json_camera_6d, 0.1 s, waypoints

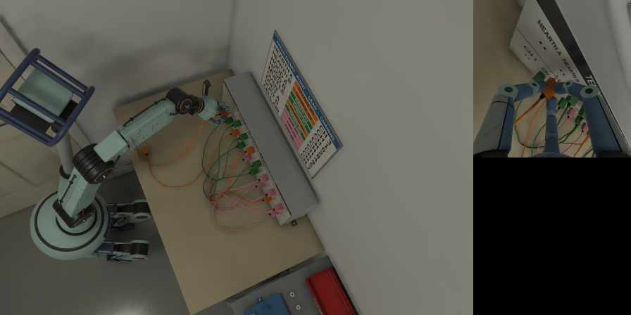R -53 -183 1474, 57 5 82, 65 58 -49, 20, tips 0 -20 145, 9 5 142, -20 10 146. Base. Camera 1478, 8 -35 -93
{"arm": {"position": [-0.053, -0.183, 1.474], "rotation": [0.497, -0.814, -0.299, 0.652, 0.578, -0.490], "gripper": 0.020, "thumb": [0.000, -0.020, 0.145], "index": [0.009, 0.005, 0.142], "middle": [-0.020, 0.010, 0.146]}, "base": [0.000, 0.000, 0.000]}

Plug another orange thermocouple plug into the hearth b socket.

{"arm": {"position": [-0.053, -0.183, 1.474], "rotation": [0.497, -0.815, -0.300, 0.653, 0.578, -0.490], "gripper": 0.006, "thumb": [0.001, -0.015, 0.143], "index": [0.012, 0.006, 0.143], "middle": [-0.015, 0.003, 0.143]}, "base": [0.001, 0.000, 0.001]}
